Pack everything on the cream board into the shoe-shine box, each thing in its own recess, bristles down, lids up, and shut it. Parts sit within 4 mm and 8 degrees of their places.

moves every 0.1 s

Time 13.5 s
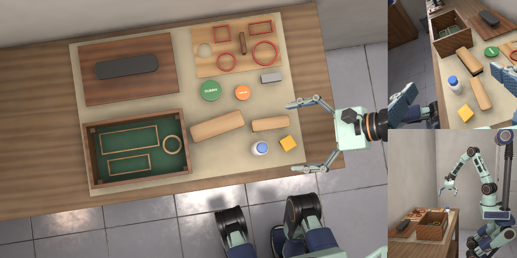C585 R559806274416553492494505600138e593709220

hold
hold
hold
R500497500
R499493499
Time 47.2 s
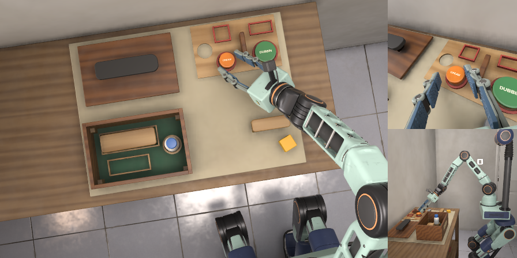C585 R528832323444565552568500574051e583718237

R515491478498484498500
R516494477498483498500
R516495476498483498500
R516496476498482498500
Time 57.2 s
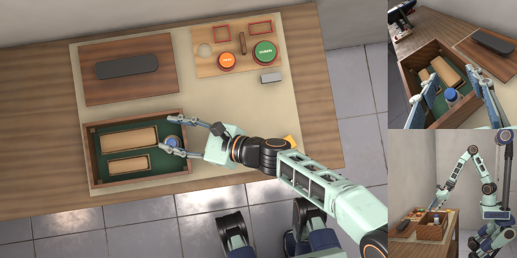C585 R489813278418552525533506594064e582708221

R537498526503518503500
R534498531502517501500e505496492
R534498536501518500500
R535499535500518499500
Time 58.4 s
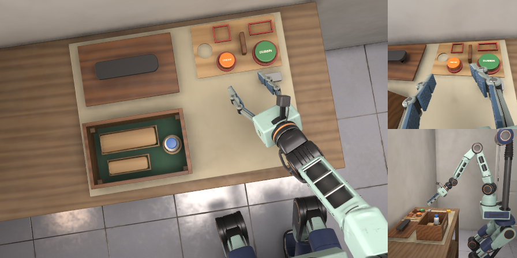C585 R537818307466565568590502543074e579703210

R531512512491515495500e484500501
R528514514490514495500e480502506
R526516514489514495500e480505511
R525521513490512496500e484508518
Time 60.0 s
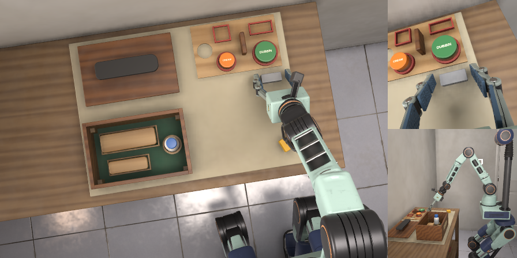C585 R554839316490581558599501516074e564710225

R500506500e494503504
Re495502502
hold
hold
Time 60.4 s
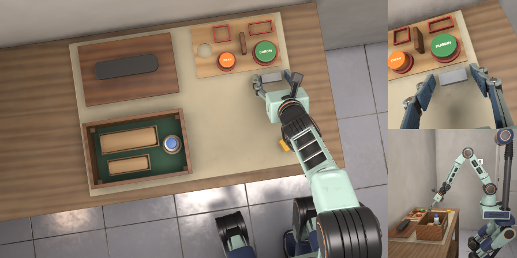C585 R554840316490581558599501516074e563711226

R500500500500499500460
R500500500500499500460
R500501500500500500460
R500501500500500500460
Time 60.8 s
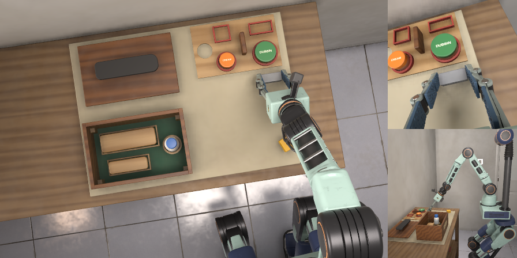C585 R554840316490581558599501516055e563711226

R500501500500500500460
R500501500500500500490
R500501500500500500490
R500501500500500500490
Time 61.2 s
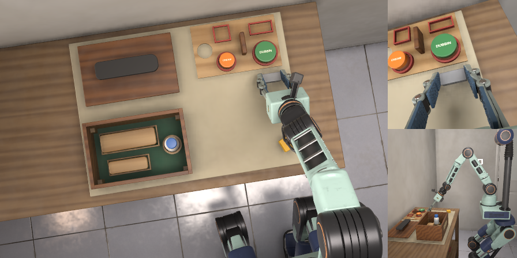C585 R554840316490580559599500517051e563711226

R500501500500500501490
R500501500500500501490
hold
hold
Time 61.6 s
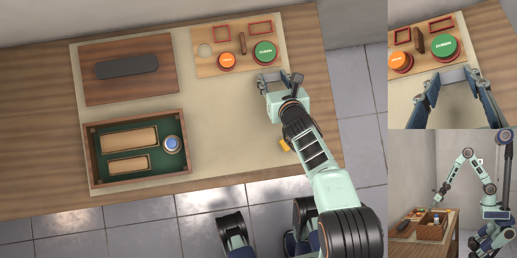C585 R554840316489580559599501517050e563711226

hold
R500495500e497498495
R500488501e501495490
R498477506e513491488
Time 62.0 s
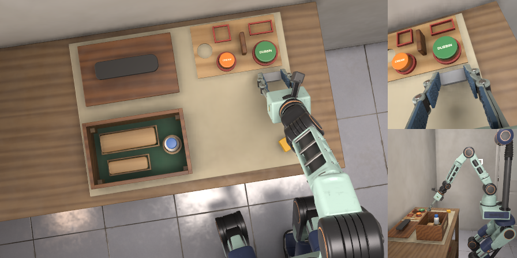C585 R554837316489580559599501517050e563710224

R497471515
R494476530
R493485545500501500500
R492497552
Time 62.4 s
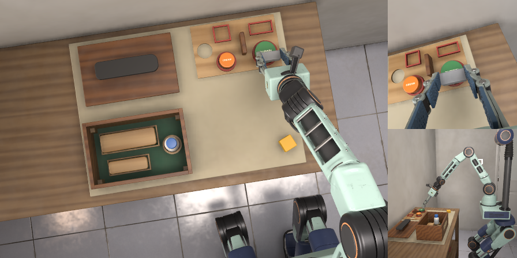C585 R551828331490581558599501515050e573710226

R490503552
R491510545
R493513537
R495513523
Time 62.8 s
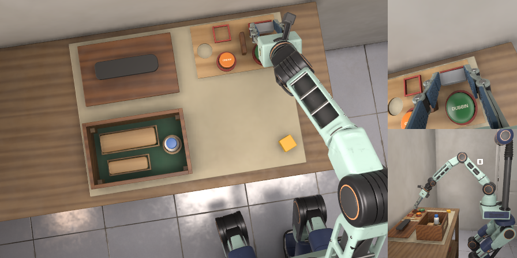C585 R548832350490581558599501515050e577722242

R497511511
R498507504
hold
hold
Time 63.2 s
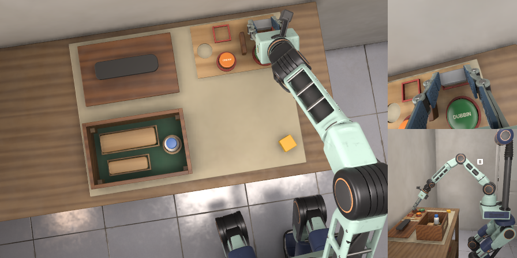C585 R547834352490580559599501515050e575725244

hold
R500502500
R500504499
R500505499
R500505499
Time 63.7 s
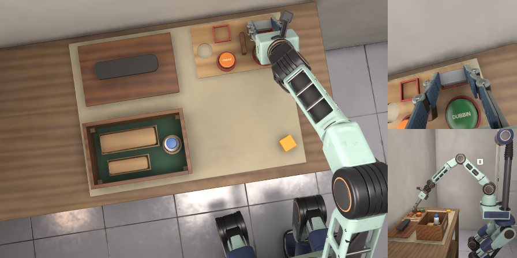C585 R548836351490580559599501515050e575725245

R500506500
R500507500
R500505500
R500503500
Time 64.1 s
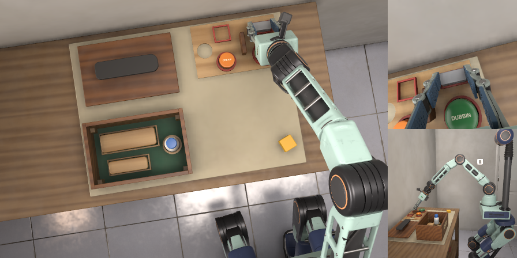C585 R547838351490580559599501515050e574726246

R500502500
hold
hold
R500501500500500500515
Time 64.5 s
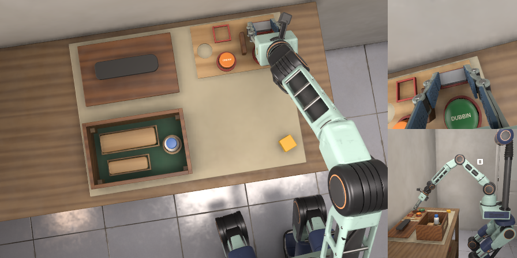C585 R547839351490580559599501515050e573726246

hold
hold
hold
hold
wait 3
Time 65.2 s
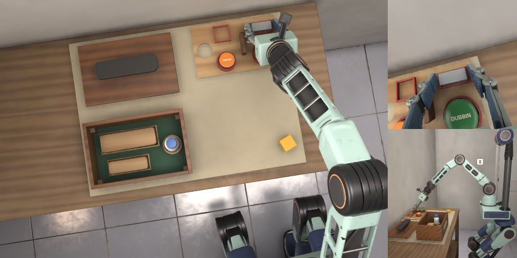C585 R547839351490580559599501515065e573726246

R500494500
R500487498e500493493
R502481489499503500500e497486486
R504479478497507499500
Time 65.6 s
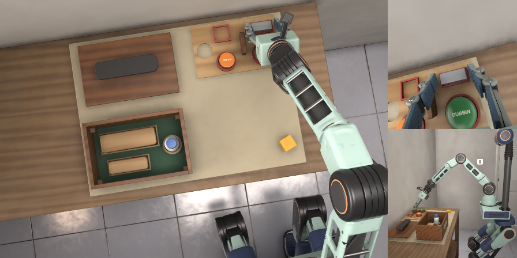C585 R548834349491581558599501514065e573723243

R506483470495511499500
R507490466494515500500e490483478
R507494464494517500500
R507496463495517500489
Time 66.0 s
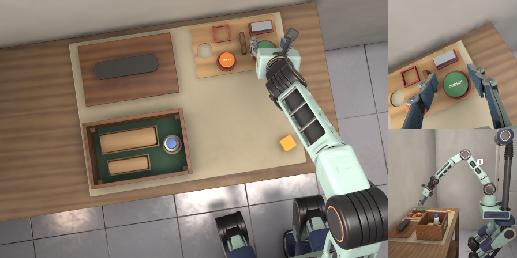C585 R551829335502585553600501493065e568715232

R507497462496518500500
R508499461497518500500
R508500461498518500500
R508500462499518500500
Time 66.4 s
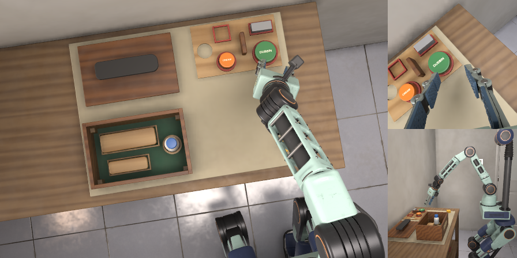C585 R554828318515587547594502467054e562709222

R508501462500518499500
R508502461501518498500
R507502463502518497500
R507503463503518497500
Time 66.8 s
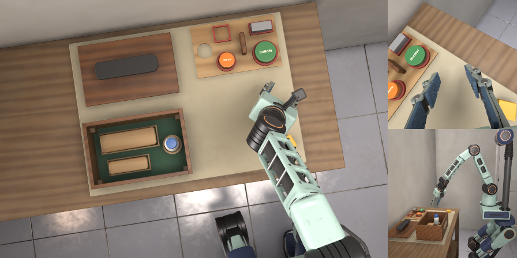C585 R557828301528586543582502443054e557706213

R507503464504517496500
R507504465504516495500
R507505465505516494500
R507505466505516493500
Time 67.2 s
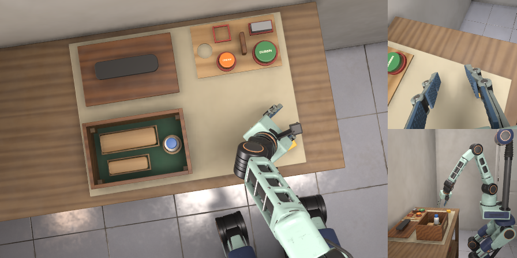C585 R560830285544580540565502424054e552705208

R506506468504514494500
R506508470503511495500
R505509477501506496500
R503508487500503498500
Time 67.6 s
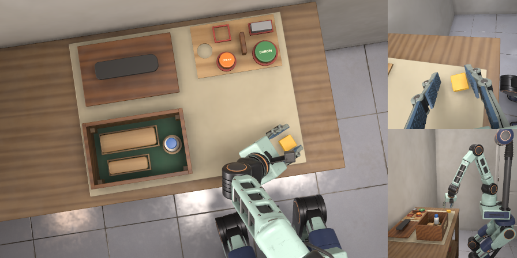C585 R563833272556574537553502415054e546707207

R501505494
hold
hold
hold
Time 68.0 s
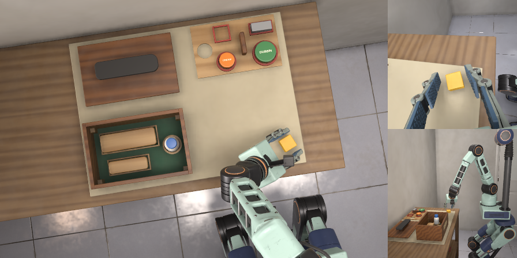C585 R563834271557574536552501414054e545707207

R500505501
R500510501
R500512501
R500512500500499500500
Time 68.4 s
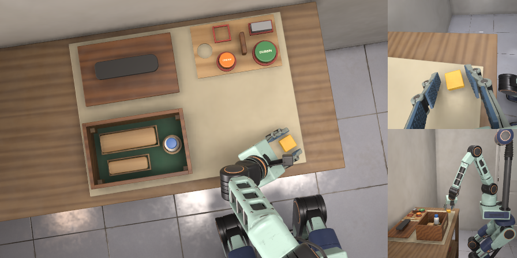C585 R563838271557574535552501414054e543709210

R500509500
R500506500
hold
hold
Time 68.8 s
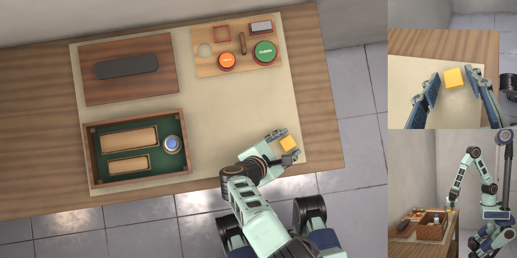C585 R563841271557574536552501415054e540711211

R500500500500500501460
R500500500500500500460
R500500500500500500460
R500501500500500500460
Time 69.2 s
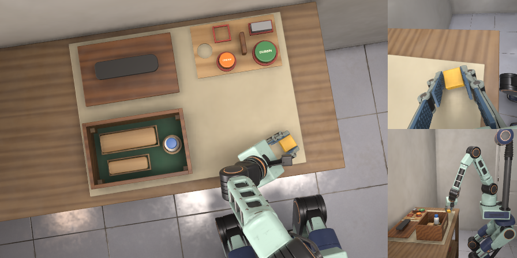C585 R563841271557574536552501415036e541710211

R500501500500500500490
R500501500500500500490
R500501500500500500490
hold
hold
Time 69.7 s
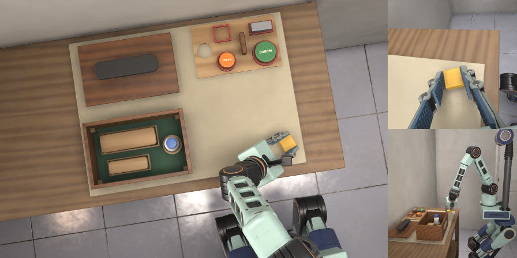C585 R563841271557574536552502415035e540710211

hold
hold
R500494500
R498488503499499500500
R492483515500496500500
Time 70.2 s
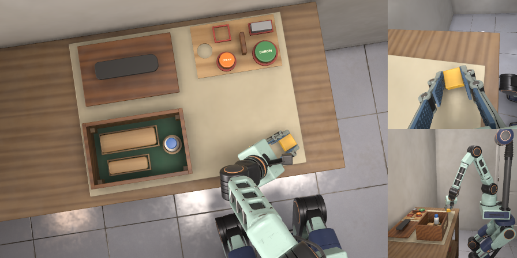C585 R562837273556574536553501416035e543709210

R485482528500493500500
R480483536500488500500
R478485539500483500500
R478488539501481500500
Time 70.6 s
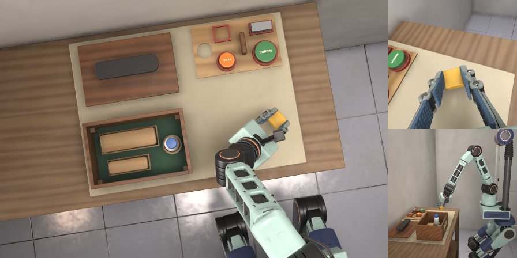C585 R554830288548574546569501428035e545708210

R478489540501480500500
R477489541501480500500
R477491540500481501500
R476492540500480501500
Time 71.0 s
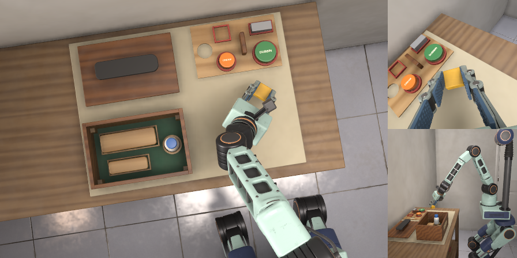C585 R544826306533575558587501451035e547708212

R477493540501481500500
R477495541501481500500e498506512
R477497540500481501500e498507514
R477498540500480501500e501508518
